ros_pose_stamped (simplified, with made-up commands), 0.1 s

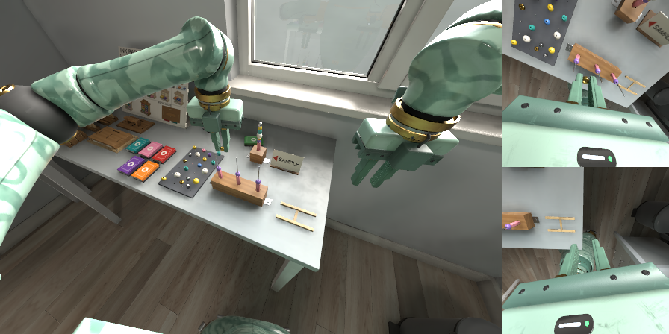R 439 -188 212, 0 0 -100, 0 -100 0, 26. L 524 132 186, 1 0 -100, 0 -100 0, 12. Base. Camera 205 11 475, 66 9 -74, 14 -99 0
right_pose: {position: {x: 0.4392, y: -0.1877, z: 0.2123}, orientation: {x: -1.000, y: 0.000, z: 0.001, w: 0.002}}
right_gripper: {position: 0.0265}
left_pose: {position: {x: 0.5245, y: 0.1325, z: 0.1862}, orientation: {x: -1.000, y: -0.001, z: -0.004, w: 0.001}}
left_gripper: {position: 0.0122}
base: {forward: 0.0000, left: 0.0000, turn_left: 0.000}

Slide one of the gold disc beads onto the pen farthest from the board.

right_pose: {position: {x: 0.4396, y: -0.1878, z: 0.2121}, orientation: {x: -1.000, y: 0.000, z: 0.002, w: 0.003}}
left_pose: {position: {x: 0.5119, y: 0.0831, z: 0.1856}, orientation: {x: -1.000, y: 0.000, z: -0.004, w: -0.002}}
left_gripper: {position: 0.0088}
base: {forward: 0.0000, left: 0.0000, turn_left: -0.001}
